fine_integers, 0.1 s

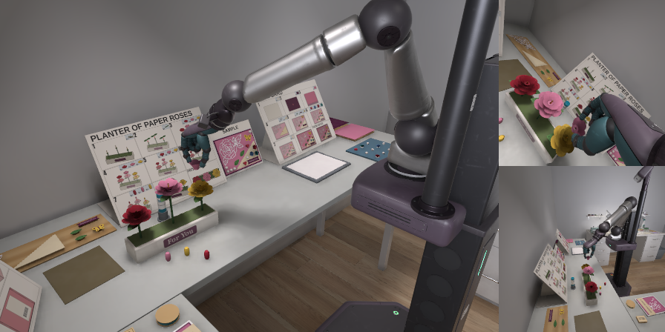R 480 417 228, 10 2 -99, 94 33 10, 16, tips 15 25 125, 15 70 125, 7 43 71, -9 40 64, -22 39 57. Base. Camera -281 906 645, 67 -60 -44, -68 -74 -2
47951,41652,22782,17761,24979,1132,1627,1503,2541,12451,1508,6991,12547,677,4346,7126,-945,3998,6357,-2151,3912,5733,0,0,0

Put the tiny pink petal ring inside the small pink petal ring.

49030,48268,22973,16401,25935,1443,1418,1501,2710,12428,1514,6890,12508,668,4342,7198,-950,4006,6402,-2132,3912,5777,-15,11,0
